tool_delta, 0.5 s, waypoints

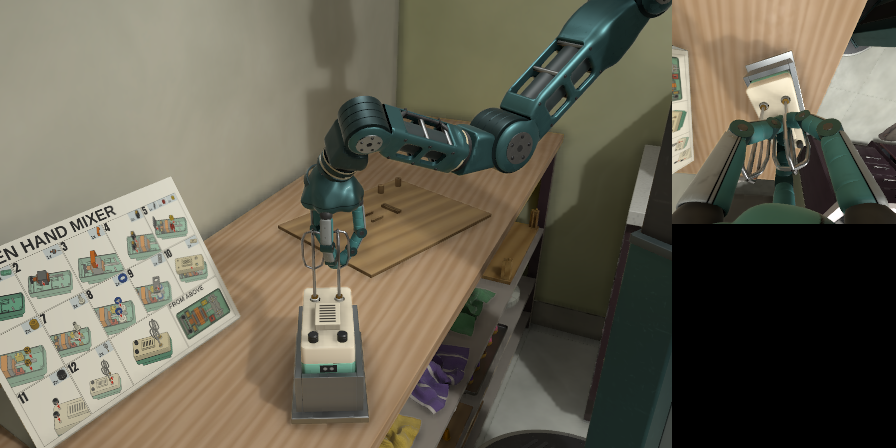R -7 499 878, 3 100 -5, 71 -6 -70, 0, tips 0 -2 150, 7 4 151, -8 5 151. Base. Camera 702, -1 45 89, 100 1 0

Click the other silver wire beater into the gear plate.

R501500499500501500501t500498500i502501499m498502499 B500500500
